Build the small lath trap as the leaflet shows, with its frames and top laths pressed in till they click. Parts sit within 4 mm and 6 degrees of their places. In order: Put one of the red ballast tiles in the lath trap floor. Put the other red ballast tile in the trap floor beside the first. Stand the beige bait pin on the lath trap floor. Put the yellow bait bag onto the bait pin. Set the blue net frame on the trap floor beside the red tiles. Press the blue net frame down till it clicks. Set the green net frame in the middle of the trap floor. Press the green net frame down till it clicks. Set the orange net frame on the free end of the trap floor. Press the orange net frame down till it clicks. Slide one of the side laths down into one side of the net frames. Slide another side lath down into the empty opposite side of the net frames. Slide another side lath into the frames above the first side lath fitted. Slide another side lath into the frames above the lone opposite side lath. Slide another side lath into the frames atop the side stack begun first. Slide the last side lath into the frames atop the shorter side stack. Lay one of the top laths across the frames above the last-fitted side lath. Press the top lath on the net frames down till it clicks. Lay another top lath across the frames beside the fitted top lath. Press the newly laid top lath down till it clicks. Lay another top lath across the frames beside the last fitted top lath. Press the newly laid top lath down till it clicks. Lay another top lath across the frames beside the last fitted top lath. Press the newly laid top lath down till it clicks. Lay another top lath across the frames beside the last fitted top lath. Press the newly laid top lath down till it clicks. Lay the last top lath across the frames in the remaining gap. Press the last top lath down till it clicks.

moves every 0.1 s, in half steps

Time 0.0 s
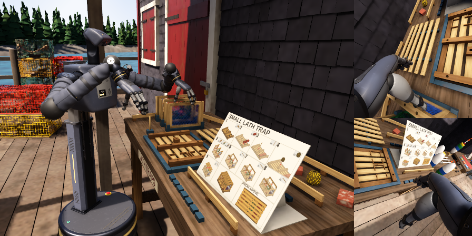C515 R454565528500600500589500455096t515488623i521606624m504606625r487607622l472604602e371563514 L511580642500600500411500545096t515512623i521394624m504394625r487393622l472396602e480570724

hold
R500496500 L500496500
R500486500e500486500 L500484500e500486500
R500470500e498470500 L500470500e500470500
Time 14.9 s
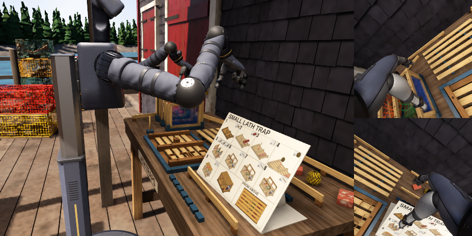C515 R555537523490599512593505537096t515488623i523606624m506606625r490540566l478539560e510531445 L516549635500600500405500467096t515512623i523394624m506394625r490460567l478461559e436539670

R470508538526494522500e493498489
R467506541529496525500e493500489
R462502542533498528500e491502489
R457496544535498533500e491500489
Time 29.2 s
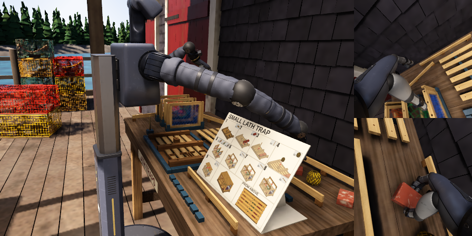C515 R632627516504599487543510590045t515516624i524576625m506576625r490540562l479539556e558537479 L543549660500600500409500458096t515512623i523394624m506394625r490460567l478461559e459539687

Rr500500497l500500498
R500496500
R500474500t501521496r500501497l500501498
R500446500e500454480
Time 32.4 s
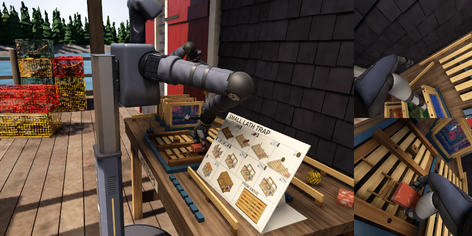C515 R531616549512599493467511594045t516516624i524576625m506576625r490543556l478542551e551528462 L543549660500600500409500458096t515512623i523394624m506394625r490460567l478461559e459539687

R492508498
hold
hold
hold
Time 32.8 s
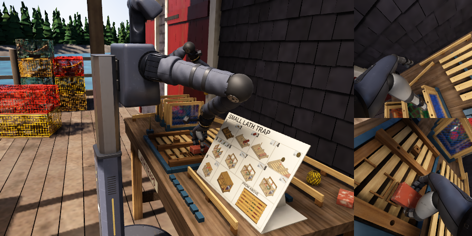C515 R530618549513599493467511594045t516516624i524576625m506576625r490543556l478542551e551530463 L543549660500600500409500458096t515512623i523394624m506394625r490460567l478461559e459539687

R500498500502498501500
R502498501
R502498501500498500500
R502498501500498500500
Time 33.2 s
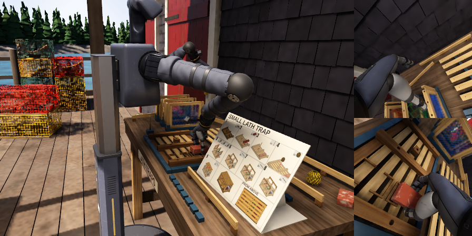C515 R530617549512599494466510593045t516516624i524576625m506576625r490543556l478542551e551529463 L543549660500600500409500458096t515512623i523394624m506394625r490460567l478461559e459539687

R504500502500498500500
R502500501500498500500
R499500502500498500500
R500504500
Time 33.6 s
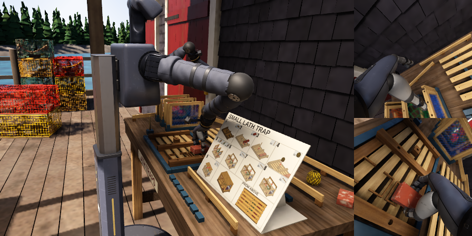C515 R530618550512599494464510593045t516516624i524576625m506576625r490543556l478542551e552529463 L543549660500600500409500458096t515512623i523394624m506394625r490460567l478461559e459539687

R500508500
R500508500
R499508502
R499508502
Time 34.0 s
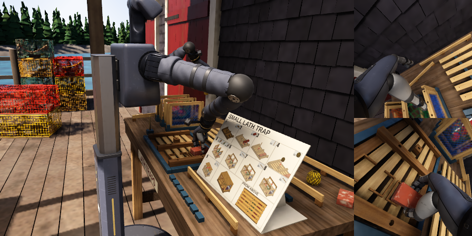C515 R530620550512599494464510593045t516516624i524576625m506576625r490543556l478542551e552530464 L543549660500600500409500458096t515512623i523394624m506394625r490460567l478461559e459539687

R500508500
R500508500
R500508500
hold
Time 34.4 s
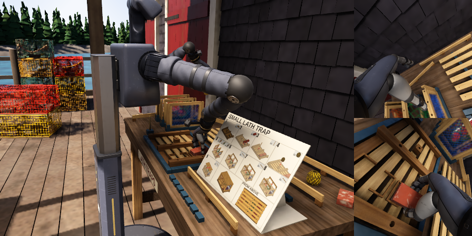C515 R530621550513599495464509593045t516515624i524575625m506575625r490543556l478542551e552531464 L543549660500600500409500458096t515512623i523394624m506394625r490460567l478461559e459539687

R500498500500500500500
R501498498
hold
R500500500
hold
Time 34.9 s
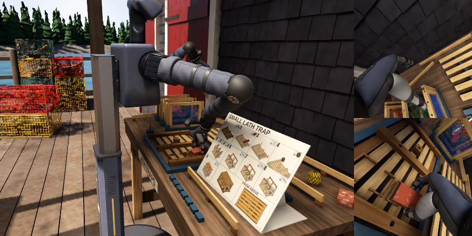C515 R530621550513599495464509593045t516515624i524575625m506575625r490543556l478542551e552531464 L543549660500600500409500458096t515512623i523394624m506394625r490460567l478461559e459539687

hold
R501498498497500501500
R501494498
R498490499
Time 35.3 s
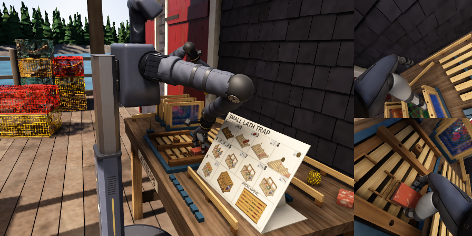C515 R530620549512599494464510593045t516515624i524576625m506576625r490543556l478542551e552530464 L543549660500600500409500458096t515512623i523394624m506394625r490460567l478461559e459539687

R498488499499498502500
R498488499
R500492500
R500496500
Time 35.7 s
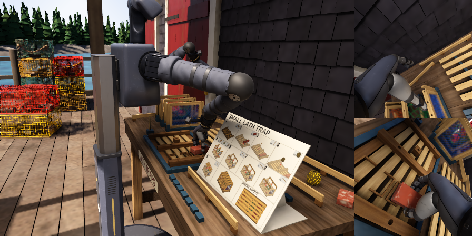C515 R530618549512599494463510592045t516516624i524576625m506576625r490543556l478542551e552529464 L543549660500600500409500458096t515512623i523394624m506394625r490460567l478461559e459539687

hold
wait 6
R498498499499500502500
R500496500498502504500
R500496500496502505500
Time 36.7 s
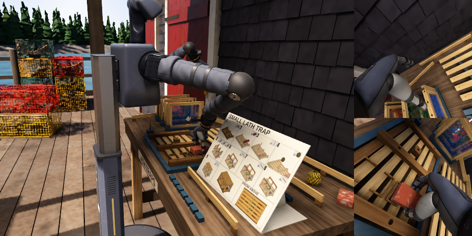C515 R530618549510599493464510593045t516516624i524576625m506576625r490543556l478542551e552528464 L543549660500600500409500458096t515512623i523394624m506394625r490460567l478461559e459539687

R499496502496502505500
R499496502497502505500
hold
R501498498498502504500
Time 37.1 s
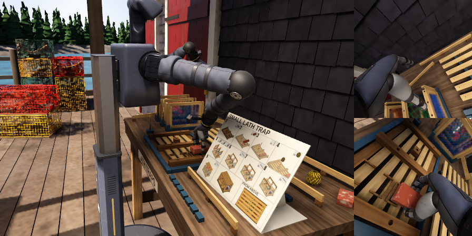C515 R530617549507599491464511593045t516516624i524576625m506576625r490543556l478542551e553527465 L543549660500600500409500458096t515512623i523394624m506394625r490460567l478461559e459539687

R500500500
R500504500
R500506500
R500508500
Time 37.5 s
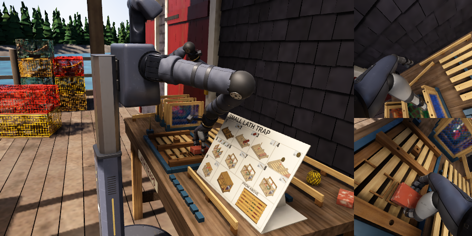C515 R530618549506599490465511593045t516516624i524576625m506576625r490543556l478542551e553527466 L543549660500600500409500458096t515512623i523394624m506394625r490460567l478461559e459539687

R500508500
R500508500
R500508500
R500508500
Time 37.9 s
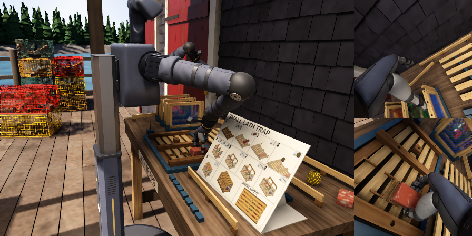C515 R530620549506599490465511593045t516515624i524575625m506575625r490543556l478542551e553529466 L543549660500600500409500458096t515512623i523394624m506394625r490460567l478461559e459539687

R500508500
R500498500
hold
hold
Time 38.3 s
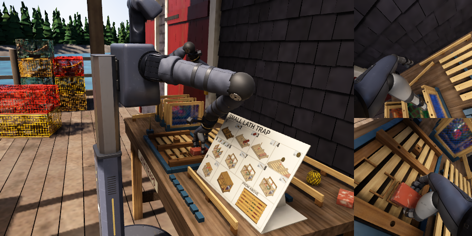C515 R530620549506599491465511593045t516515624i524575625m506575625r490543556l478542551e553529466 L543549660500600500409500458096t515512623i523394624m506394625r490460567l478461559e459539687

hold
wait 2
Rt500512498i500495499m500494498
Rt500501500i500499500m500499500
Rt500499500i500501500m500501500
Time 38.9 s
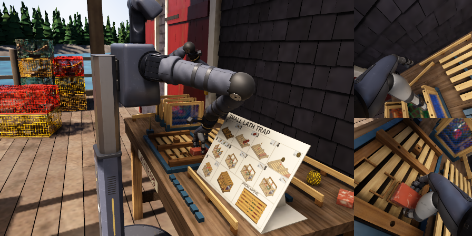C515 R530620549506599490465511593047t516514624i524576625m506575625r490543556l478542551e553529466 L543549660500600500409500458096t515512623i523394624m506394625r490460567l478461559e459539687

R500500500t500498500i500503500m500503500
Rt500497500i500504500m500504500
Rt500496500i500506500m500507500r500499502l500499501
Rt500497500m500508500r500499504l500499503
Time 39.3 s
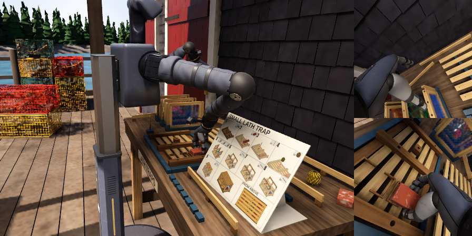C515 R530620549506599490465511593056t516510625i524581625m506581625r490542557l478541551e553529466 L543549660500600500409500458096t515512623i523394624m506394625r490460567l478461559e459539687

Rt499499500l501498506
Rm500502500r500499506l501499504
Rm500499500
R500488500t500501500r500499505l500500502
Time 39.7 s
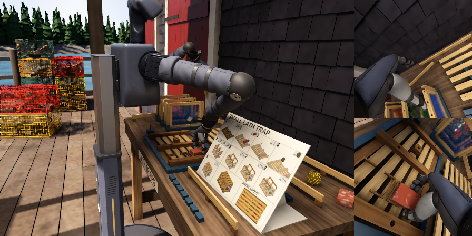C515 R530620549506599490465511593059t515510624i524583625m506584625r490540563l478540556e553529466 L543549660500600500409500458096t515512623i523394624m506394625r490460567l478461559e459539687

R500464500r500500502
R507448499500504500500t500498500i500503500m500502500r500500502
R524444500500516500500l500500502
R539444502499526502500
